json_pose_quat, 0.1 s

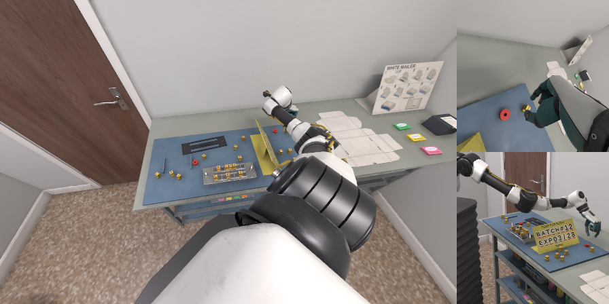R 282 -771 952, -13 2 -99, -6 -100 -1, 14, tips 15 26 124, 15 67 125, 7 44 74, -10 40 66, -22 39 60. Base. Head -46 53. Camera 42 -61 1548, 42 -43 -80, -72 -70 0
{"arm": {"position": [0.282, -0.771, 0.952], "rotation": [0.008, -0.997, 0.031, 0.065], "gripper": 0.014, "thumb": [0.015, 0.026, 0.124], "index": [0.015, 0.067, 0.125], "middle": [0.007, 0.044, 0.074], "ring": [-0.010, 0.040, 0.066], "little": [-0.022, 0.039, 0.060]}, "base": [0.000, 0.000, 0.000], "head": [-0.800, 0.921]}

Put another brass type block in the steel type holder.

{"arm": {"position": [0.256, -0.783, 0.917], "rotation": [0.007, -0.995, 0.061, 0.080], "gripper": 0.015, "middle": [0.007, 0.044, 0.075], "ring": [-0.010, 0.040, 0.065], "little": [-0.021, 0.039, 0.060]}}
